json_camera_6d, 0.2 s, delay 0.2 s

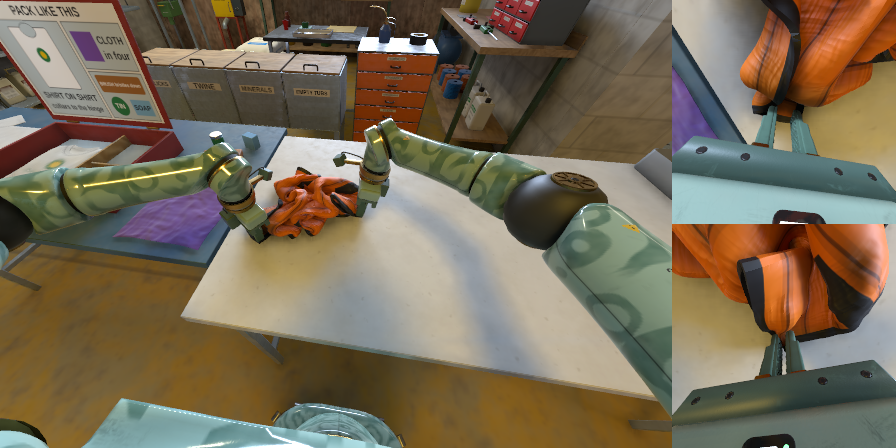R 67 -38 619, -14 61 78, 15 -76 63, 7. L -204 22 567, -3 57 82, 73 58 -37, 20. Base. Head 8 50. Camera 467, 0 -64 -77
{"right": {"position": [0.067, -0.038, 0.619], "rotation": [-0.978, -0.205, -0.020, 0.148, -0.764, 0.628], "gripper": 0.007}, "left": {"position": [-0.204, 0.022, 0.567], "rotation": [0.685, -0.588, 0.430, 0.728, 0.578, -0.368], "gripper": 0.020}, "base": [0.000, 0.000, 0.000], "head": [0.140, 0.874]}

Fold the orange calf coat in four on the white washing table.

{"right": {"position": [0.067, -0.037, 0.622], "rotation": [-0.979, -0.204, -0.019, 0.147, -0.764, 0.628], "gripper": 0.007}, "left": {"position": [-0.206, 0.020, 0.569], "rotation": [0.684, -0.588, 0.432, 0.728, 0.578, -0.368], "gripper": 0.028}, "base": [0.000, 0.000, 0.000], "head": [0.140, 0.874]}
